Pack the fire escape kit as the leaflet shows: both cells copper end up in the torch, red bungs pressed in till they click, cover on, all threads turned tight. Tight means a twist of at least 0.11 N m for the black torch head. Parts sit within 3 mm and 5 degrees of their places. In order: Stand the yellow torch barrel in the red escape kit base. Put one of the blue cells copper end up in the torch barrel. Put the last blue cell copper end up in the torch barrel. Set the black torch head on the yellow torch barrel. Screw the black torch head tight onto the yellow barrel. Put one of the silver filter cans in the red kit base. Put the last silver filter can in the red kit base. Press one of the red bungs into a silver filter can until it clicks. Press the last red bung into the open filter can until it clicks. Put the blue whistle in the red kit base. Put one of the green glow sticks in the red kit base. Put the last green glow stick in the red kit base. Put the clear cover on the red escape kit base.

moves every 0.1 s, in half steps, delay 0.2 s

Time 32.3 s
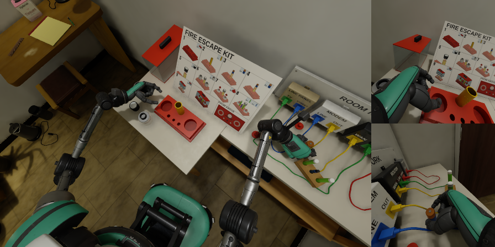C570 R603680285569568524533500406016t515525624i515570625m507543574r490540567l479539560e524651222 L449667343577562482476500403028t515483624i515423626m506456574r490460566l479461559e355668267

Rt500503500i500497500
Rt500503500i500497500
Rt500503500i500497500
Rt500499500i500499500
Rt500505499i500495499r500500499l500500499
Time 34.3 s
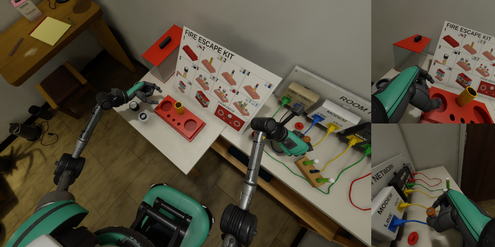C570 R590666289564568534547500412010t515530624i515565625m507544564r490541557l478541551e525659218 L449667343577562482476500403028t515483624i515423626m506456574r490460566l479461559e355668267

R406460529500468500500
R406460529500468500500
R407460530500468500500
R407460530500468500500e488502507
R407464530500470500500e487500509
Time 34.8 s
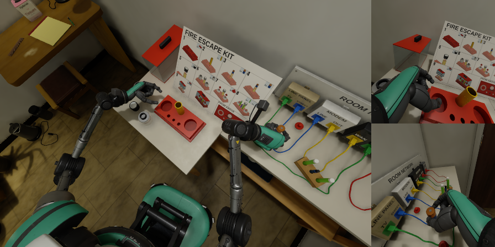C570 R565656298552568552571500429010t515530624i515565625m507545563r490543556l478541551e521665216 L449667343577562482476500403028t515483624i515423626m506456574r490460566l479461559e355668267

R407466530500470500500e483500511
R405470531500468500500
R404472532500466500500
R403478530500466500500
R403484530500466500500
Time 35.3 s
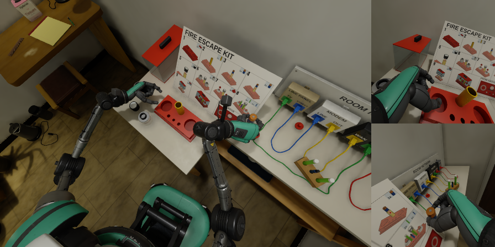C570 R539648306535568564588500453010t515530624i515565625m507545563r490543556l478541551e516665220 L449667343577562482476500403028t515483624i515423626m506456574r490460566l479461559e355668267

R404488532501466502500e477498512
R404492532501466502500
R404494532500466500500
R401498531500466500500e482494512
R402498533501466502500e496482514
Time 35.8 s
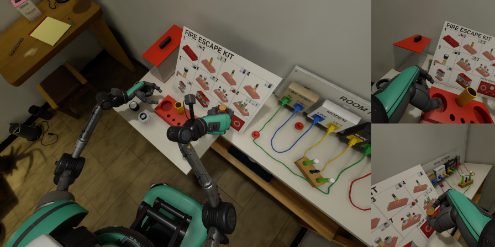C570 R512645315513568572598500482010t515530624i515565625m507545563r490543556l478541551e508665223 L449667343577562482476500403028t515483624i515423626m506456574r490460566l479461559e355668267

R405498531501466502500e503474514
R405498531500466500500e502470517
R404500532500466500500e499468519
R408502532499466503500e501466518
R428514526499474503500e506472511
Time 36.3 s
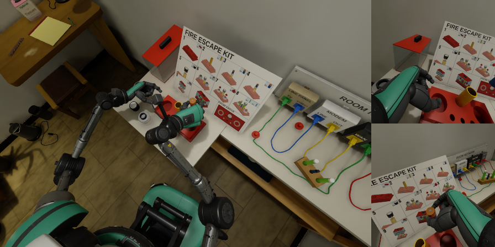C570 R485645324491568573599499513010t515530624i515565625m507545563r490543556l478541551e507658227 L449667343577562482476500403028t515483624i515423626m506456574r490460566l479461559e355668267

R452526517501482502500e509484504
R479520507e509494500
R496506500
hold
hold
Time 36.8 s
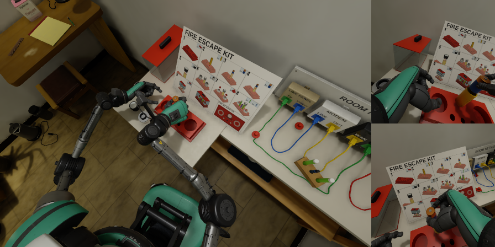C570 R473649328481568571596500526010t515530624i515565625m507545563r490543556l478541551e509654229 L449667343577562482476500403028t515483624i515423626m506456574r490460566l479461559e355668267

hold
R502506499
R501512497
R501514497502500499500
R501512497
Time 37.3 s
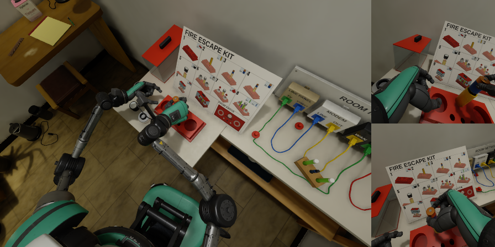C570 R473650327481568571596500526010t515530624i515565625m507545563r490543556l478541551e509655229 L449667343577562482476500403028t515483624i515423626m506456574r490460566l479461559e355668267

R500510500
R500508500
Rt500516495
hold
hold
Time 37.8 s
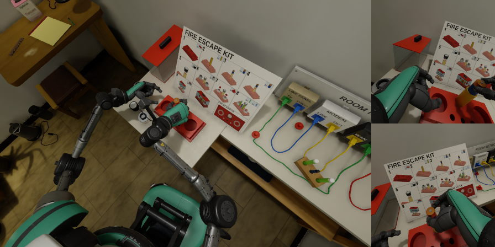C570 R473653327481568571596499526010t515530624i515565625m507545563r490543556l478541551e509657228 L449667343577562482476500403028t515483624i515423626m506456574r490460566l479461559e355668267

hold
hold
hold
R499498498
hold
